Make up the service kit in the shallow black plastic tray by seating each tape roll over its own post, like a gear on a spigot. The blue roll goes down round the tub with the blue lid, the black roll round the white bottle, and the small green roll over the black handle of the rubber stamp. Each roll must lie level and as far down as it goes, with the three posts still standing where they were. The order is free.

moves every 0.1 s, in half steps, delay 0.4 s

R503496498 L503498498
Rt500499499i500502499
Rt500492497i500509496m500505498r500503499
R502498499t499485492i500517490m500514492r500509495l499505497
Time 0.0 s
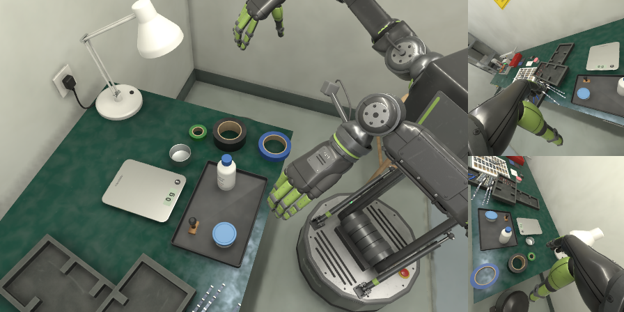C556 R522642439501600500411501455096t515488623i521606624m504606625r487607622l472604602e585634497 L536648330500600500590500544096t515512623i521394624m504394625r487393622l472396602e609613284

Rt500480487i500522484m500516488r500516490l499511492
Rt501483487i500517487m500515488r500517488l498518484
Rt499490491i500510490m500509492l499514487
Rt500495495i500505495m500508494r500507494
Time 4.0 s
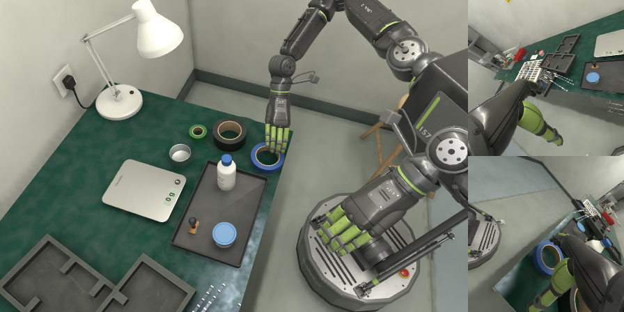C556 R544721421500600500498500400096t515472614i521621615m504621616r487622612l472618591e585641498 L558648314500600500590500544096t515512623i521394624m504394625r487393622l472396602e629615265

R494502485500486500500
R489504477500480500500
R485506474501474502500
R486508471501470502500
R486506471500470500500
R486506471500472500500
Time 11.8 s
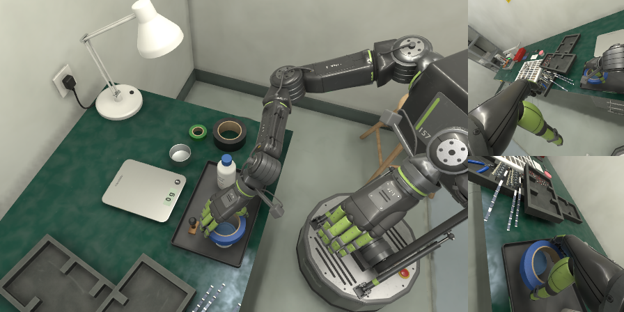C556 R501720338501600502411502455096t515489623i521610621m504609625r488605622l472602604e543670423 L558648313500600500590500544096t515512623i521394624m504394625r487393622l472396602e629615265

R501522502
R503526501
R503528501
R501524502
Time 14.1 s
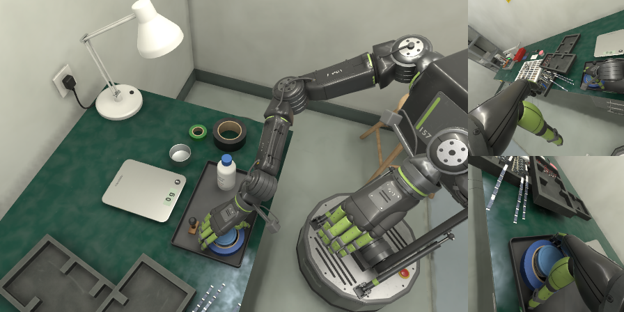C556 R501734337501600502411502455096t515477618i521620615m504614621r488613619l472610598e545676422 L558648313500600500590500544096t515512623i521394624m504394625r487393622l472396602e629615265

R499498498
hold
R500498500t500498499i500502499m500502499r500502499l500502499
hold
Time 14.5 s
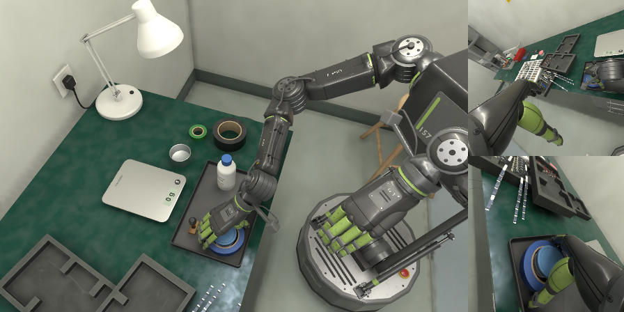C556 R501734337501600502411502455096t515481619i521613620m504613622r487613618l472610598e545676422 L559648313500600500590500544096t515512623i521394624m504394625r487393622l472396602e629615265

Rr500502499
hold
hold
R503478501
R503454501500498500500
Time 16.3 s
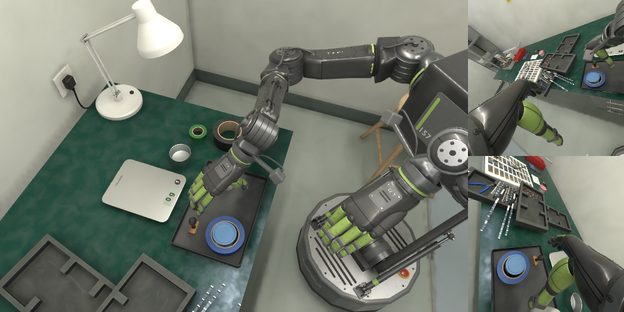C556 R496691354500600501415500448096t515480618i521614620m504615621r487615617l471612597e541657439 L559648313500600500590500544096t515512623i521394624m504394625r487393622l472396602e629615265

R477484599500496500500e526484568
R475486600500496500500
R475492600500496500500t500504503i500493504m500493504r500494504l500495504
R475508600500496500500t500510506i500486506m500487505r500488505l501490507
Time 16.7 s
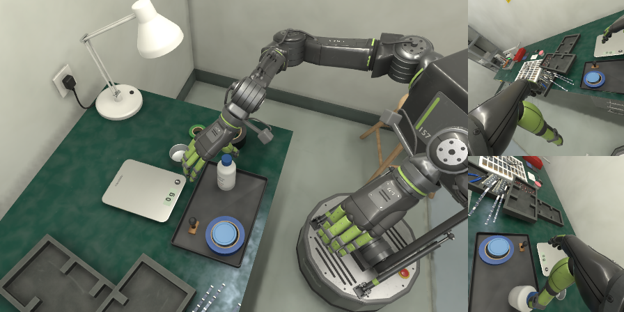C556 R490688373500600501416500445096t515480618i521614620m504615621r487615617l471612597e546655456 L558648313500600500590500544096t515512623i521394624m504394625r487393622l472396602e629615265

R476520598t500511506i500485505m500487504r500488504
R479536591500496500500t500512503i500488502m500488501r500488502l501490506
R480548584t500506502i500500501m500499500r500494500l500495503
R481564574500496500500t500517503i500494501m500495500r500495500l500496502
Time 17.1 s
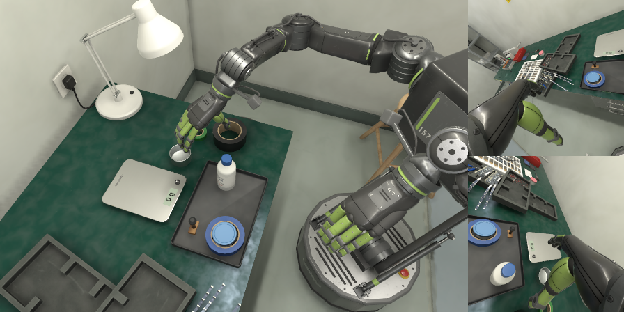C556 R485687395500600501418500442096t515481620i521612622m504612623r487613619l471610599e552654469 L558648314500600500590500544096t515512623i521394624m504394625r487393622l472396602e629615265

R485574565501496502500t500503501i500500501m500503500r500498500
R488582558t500517501i500490501m500494500
R487582554501498502500t501525500i499486501m500492501r500499500
R490574546t501529499i499484500m500490500e505514501
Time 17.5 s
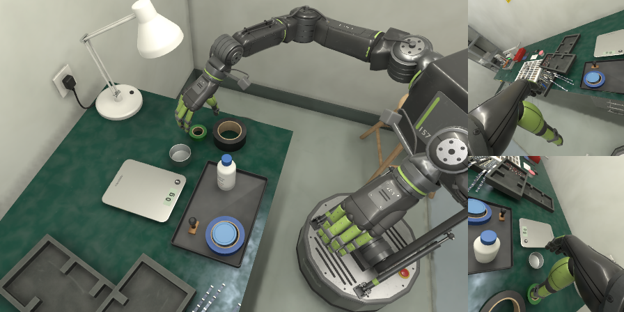C556 R479699416501600500420500440089t515495625i521599626m504601625r488598621l472599605e558656477 L558648314500600500590500544096t515512623i521394624m504394625r487393622l472396602e629615265

R493560536500498500500t500487498i500507499m500501500
R495540526500498500500i501513498
R497524515
R501510509
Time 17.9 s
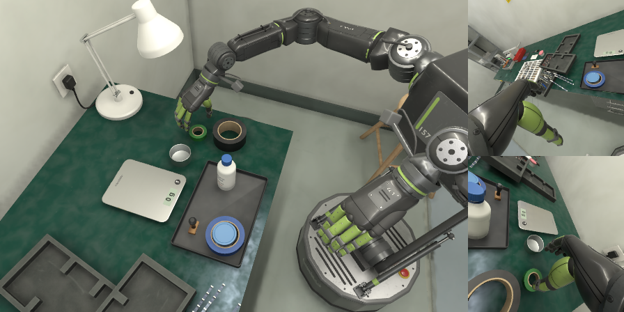C556 R476717428500600500422500438051t516522626i520584627m504592626r488597621l472598606e561659478 L558648314500600500590500544096t515512623i521394624m504394625r487393622l472396602e629615265

R502504503i500501500
R503502501
Rt500499500
hold
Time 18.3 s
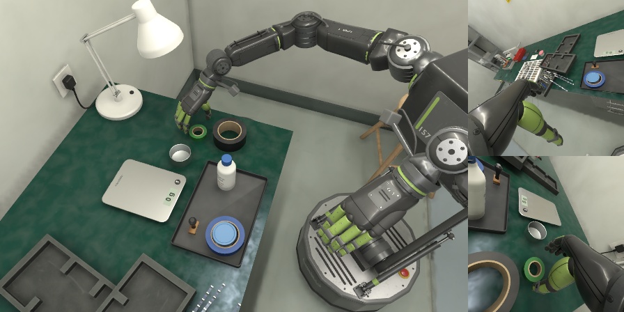C556 R474723432500600500422500437082t515499625i521596625m504596626r488597621l472598606e561661478 L558648313500600500590500544096t515512623i521394624m504394625r487393622l472396602e629615265

R502496499
R503498498
R504510495
R505524492
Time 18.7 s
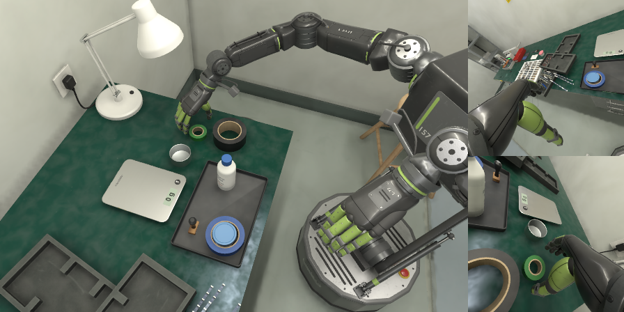C556 R474724432500600500422500437084t515497625i521597625m504596625r488597621l472598606e561662478 L558648313500600500590500544096t515512623i521394624m504394625r487393622l472396602e629615265

R505536492
R504540495t500504500i500495500m500495500r500495500l500499501
R504536500
R503524501t500504500i500495500r500495500l500498501
R502510499t500504500i500495500m500495500r500495500l500495502
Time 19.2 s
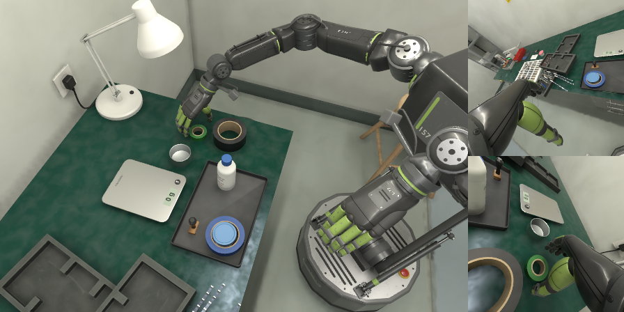C556 R475731431501600500422501437084t515497625i521596625m504596625r488597621l472598606e560664477 L558648313500600500590500544096t515512623i521394624m504394625r487393622l472396602e629615265

R502500499t500504500i500495500m500495500r500495500l500495502
Rt500504500i500495500m500495500r500495500
Rt500504500i500495500m500495500r500495500l500494501
Rt500504500i500495500m500495500r500495500l500494501
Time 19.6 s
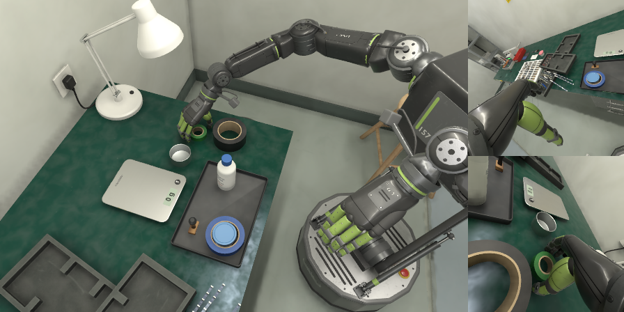C556 R475735431500600500422500437074t515502625i521590625m504591625r488591621l472595607e560666475 L558648314500600500590500544096t515512623i521394624m504394625r487393622l472396602e629615265

Rt500504500i500495500m500495500r500495500l500495500
Rt500504500i500495500m500495500r500495500l500496500
Rt500504500i500495500m500495500r500495500l500496500
Rt500504500i500495500m500495500r500495500l500495500
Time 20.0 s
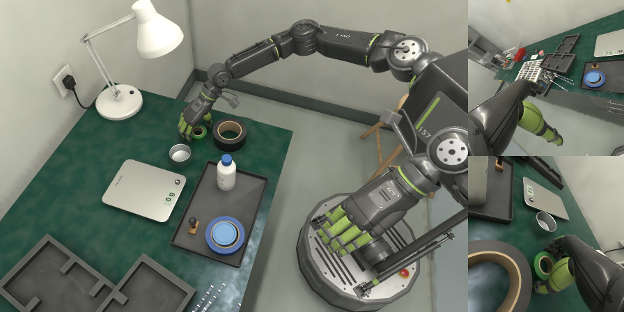C556 R475735431500600500422500437062t515507625i521583625m504585625r488584621l473586609e560666475 L558648313500600500590500544096t515512623i521394624m504394625r487393622l472396602e629615265

Rt500499500i500501500m500495500r500495500l500496500
Ri500501500m500498500r500495500l500496500
Rt500513499i500493499m500497499r500498500l500497500
Rt501528496i499486498m500495498
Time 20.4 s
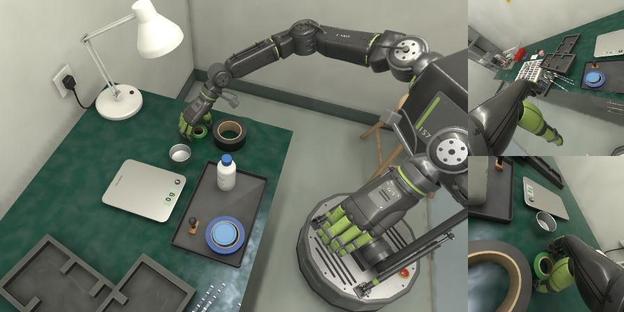C556 R475735431500600500422500437057t515508625i521580626m504580625r488577621l473580609e560666475 L558648313500600500590500544096t515512623i521394624m504394625r487393622l472396602e629615265

Rt502538493i499481497m500491498
Rt503535493
Rt503535492i499479496m500487498r500497500l500497500
R502494499501498502500i499478496
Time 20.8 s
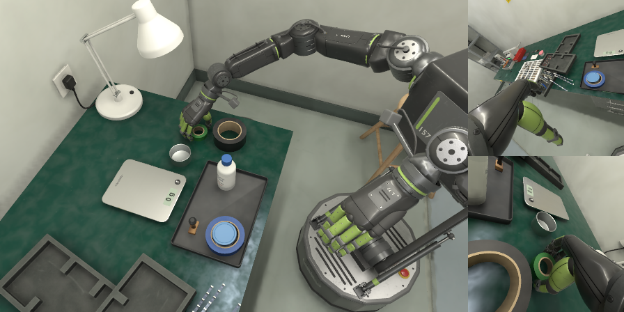C556 R475736431500600500422500437054t515510624i521579625m504580625r488574621l472577609e560666475 L558648314500600500590500544096t515512623i521394624m504394625r487393622l472396602e629615265

R501478497501494502500
R501456495500490500500m501486497r500496499
R502432476498484501500
R502422452498480501500
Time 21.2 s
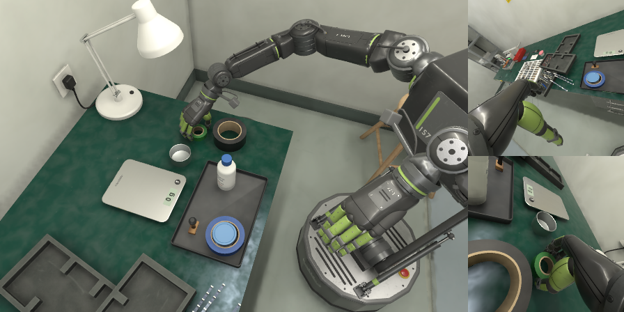C556 R475735431500600501423500436053t515512624i521580625m503580626r488573622l472574609e560666475 L558648314500600500590500544096t515512623i521394624m504394625r487393622l472396602e629615265

R502440425500482500500
R499464403500486500500e466498457
R500480393500488500500e466504450
R501486391500488500500e468506445
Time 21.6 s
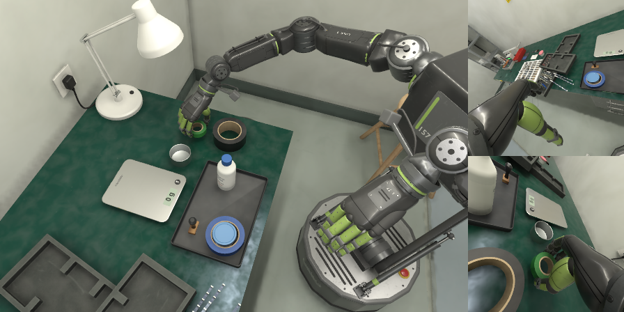C556 R475723426500600500430499429053t516512624i521579625m504580626r487572621l472574609e559663475 L558648314500600500590500544096t515512623i521394624m504394625r487393622l472396602e629615265

R501488391500488500500
R499486392500488500500
R502486392500490500500
R502488392498490501500
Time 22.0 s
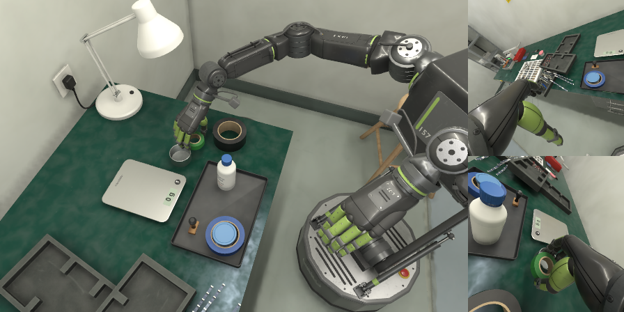C556 R475718404500600500438500422053t516512624i521579625m504580626r487572621l472574609e552664465 L558648313500600500590500544096t515512623i521394624m504394625r487393622l472396602e629615265

R500488393499488503500
R500488393501488502500
R501488402501490502500t501535492
R501488418500492500500
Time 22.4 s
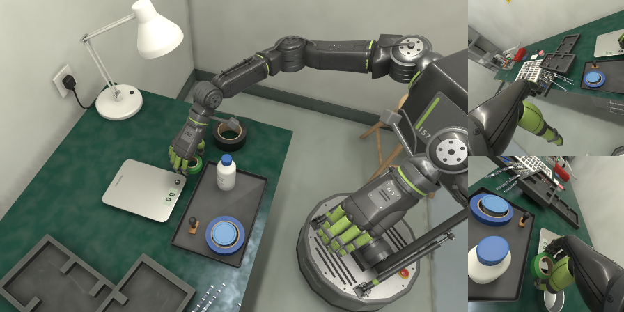C556 R474716378500600500445500416053t516512624i521579625m504580626r487572621l472574609e545665450 L558648313500600500590500544096t515512623i521394624m504394625r487393622l472396602e629615265

R502490443e493488444
R502492464498498501500
R503496482499498503500
R501496490
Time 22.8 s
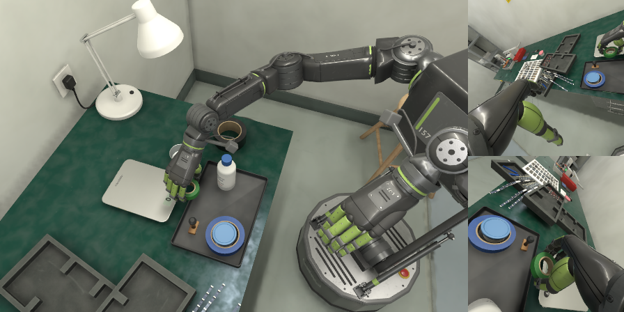C556 R474714360500600500451500413053t515512625i521579625m504580626r487572621l472574609e542665432 L558648313500600500590500544096t515512623i521394624m504394625r487393622l472396602e629615265

hold
R502496499
hold
hold
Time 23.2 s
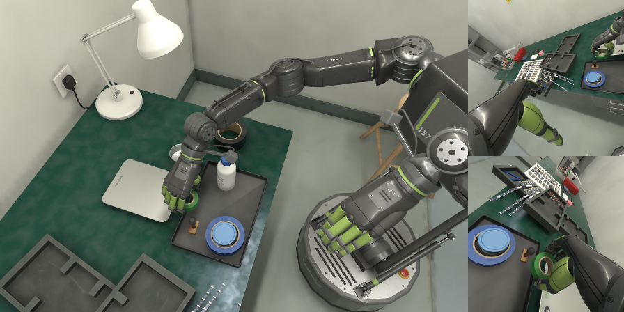C556 R474714354499600500452500412053t515512625i521579625m504580626r487572621l472574609e541663427 L559648313500600500590500544096t515512623i521394624m504394625r487393622l472396602e629615265

R510498482
R517500462
R521502446
R520506447499500498500
R515514466
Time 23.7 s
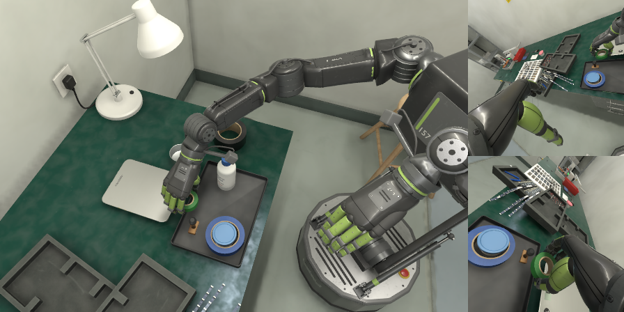C556 R474713354499600500452500412053t515512625i521579625m504580626r487572621l472574609e541663426 L558648313500600500590500544096t515512623i521394624m504394625r487393622l472396602e629615265

R509522488498500501500
R503522501
R501518502t500535492
R503522501
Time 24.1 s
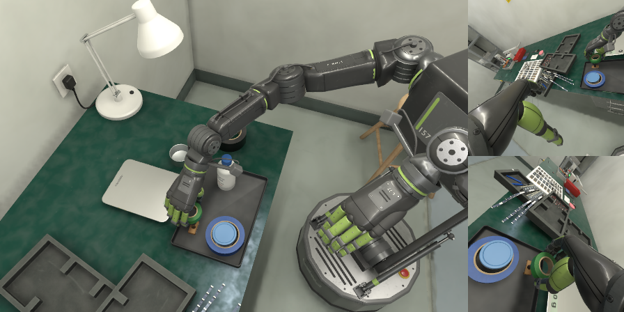C556 R478716343500600500452500412053t515512625i521579625m504580626r487572621l472574609e542664419 L559648313500600500590500544096t515512623i521394624m504394625r487393622l472396602e629615265

R504526500
R503530501
R501530502
R503528501
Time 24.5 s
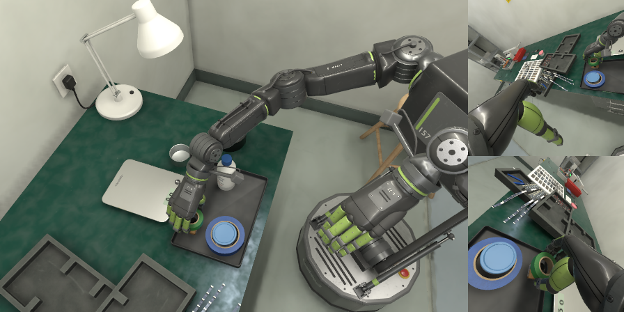C556 R478720343499600499452499412053t515512624i521579625m504580626r487572621l472574609e543667418 L558648313500600500590500544096t515512623i521394624m504394625r487393622l472396602e629615265

R503522501
R503514501
R503508501
hold
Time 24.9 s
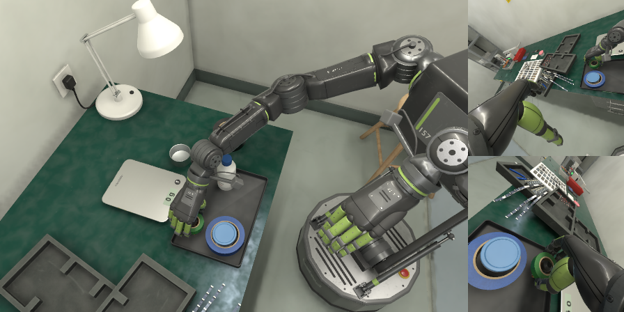C556 R478728343500600499452499412053t514512624i521579625m504580626r487572621l472574609e544670416 L558648313500600500590500544096t515512623i521394624m504394625r487393622l472396602e629615265

hold
hold
Rt501518498i500489499m500493499r500499500
Rt499500500i500499500m500499500r500499500
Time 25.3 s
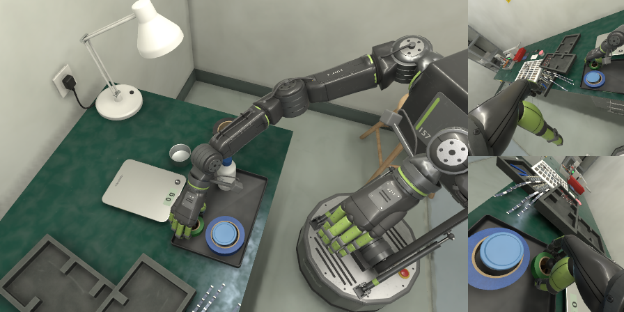C556 R478730343499600499452499412053t514512624i521579625m504580626r487572621l472574609e544671415 L559648313500600500590500544096t515512623i521394624m504394625r487393622l472396602e629615265

Rt500498500i500502500m500502500r500502500l500502500
Rt500496500i500504500m500504500r500504500l500505500
Rt501491500i500511500m500511500r500516500l500513500
Rt501490499i500512499m500511499r500515501l500515499
Rt501495500i500507500m500507500r500514500
Rt501500500m500501500
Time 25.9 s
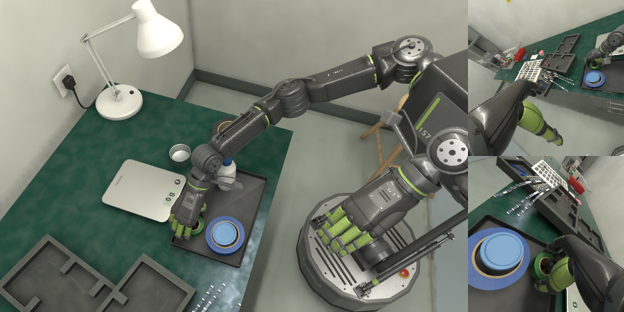C556 R478731343500600499452499412060t514508625i521582626m504583626r487575621l472577609e544671415 L558648313500600500590500544096t515512623i521394624m504394625r487393622l472396602e629615265

Rt500502500i500499500l501501500
Rt500502500
Rl500502500
hold
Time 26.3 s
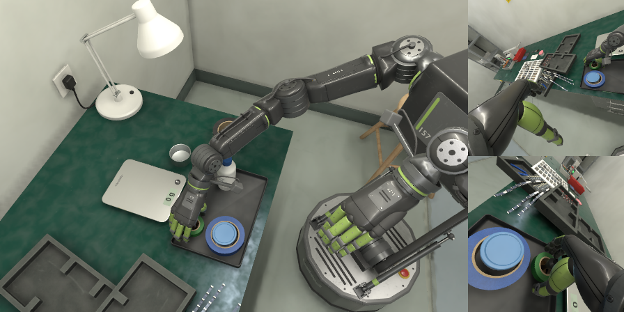C556 R478731343499600499452499412075t515501624i521592626m504591626r487591622l472591608e544671415 L558648313500600500590500544096t515512623i521394624m504394625r487393622l472396602e629615265

hold
R503476501
R504452502
R504426507499500498500e485462523
R506410518498500497500e484458532
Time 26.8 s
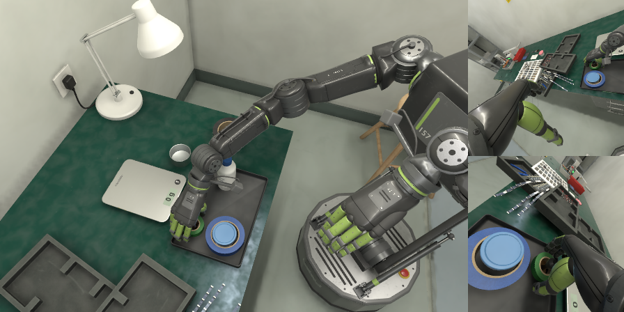C556 R478731343499600499452499412073t515502624i521591625m504591626r487591622l473591609e544671415 L558648313500600500590500544096t515512623i521394624m504394625r487393622l472396602e629615265

R509408543494504490500e490470554
R515424570488506484500e496484576
R517446592483508480500e502492590
R520468604482508473500
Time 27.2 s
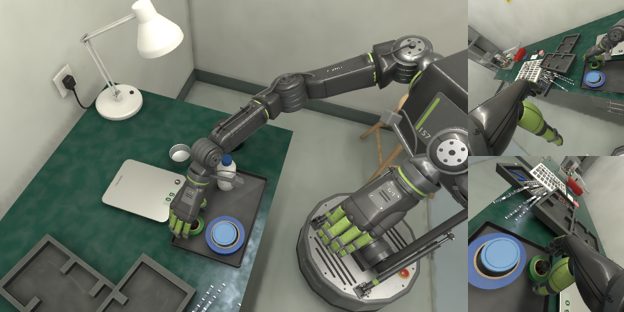C556 R478719344500600499452499412073t515502624i521591625m504591626r487591622l473591609e542665421 L558648313500600500590500544096t515512623i521394624m504394625r487393622l472396602e629615265

R520478609481510472500
R520482609482510473500
R522486608482508473500
R522490608480508474500t500495500i500506500m500506499r500506500l499507497
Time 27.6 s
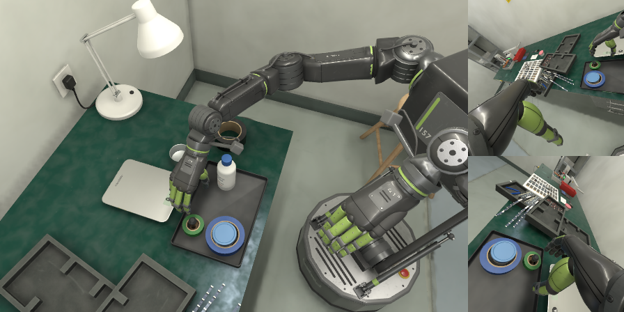C556 R482705362514598488447497415073t515502624i521591625m504591626r487591622l473591609e542663440 L559648313500600500590500544096t515512623i521394624m504394625r487393622l472396602e629615265

R522496608480510474500t500484498i500512500m500518498r500517499l499515493
R520506609482510473500t500477493i500528490m500526492r500527491l499524486
R521520606482508473500t503476490i500526487m500525489r501522491l499524483e526502545
R520528602483508475500t500482490l499516487e526506536
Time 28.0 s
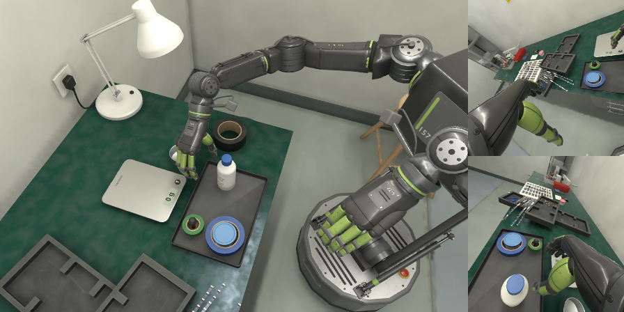C556 R486702385531591473441496420075t515501624i521592625m504592626r487593622l473592608e548665458 L558648313500600500590500544096t515512623i521394624m504394625r487393622l472396602e629615265

R519534591485508479500t498490494m500509495r500508495e519510524
R516534574487506482500t498496496e512514509
R512526551492504486500t500499499
R508518530495502491500
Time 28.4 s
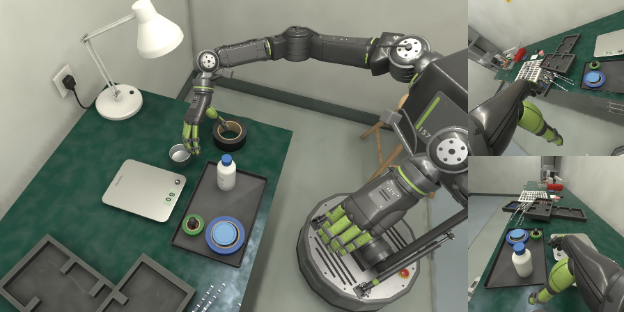C556 R490704405544580460435498424096t517477617i521619616m504618617r488618614l472615594e555666469 L558648314500600500590500544096t515512623i521394624m504394625r487393622l472396602e629615265

R506510515
R505504509499500498500
hold
hold
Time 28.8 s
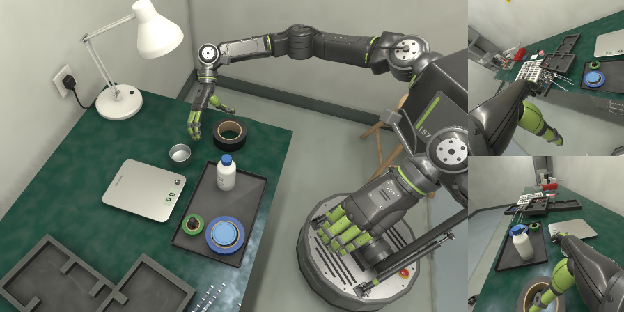C556 R493711420552570451432499427096t515470613i521623613m503624614r487624610l471620590e557668470 L558648314500600500590500544096t515512623i521394624m504394625r487393622l472396602e629615265

hold
hold
hold
R503498498
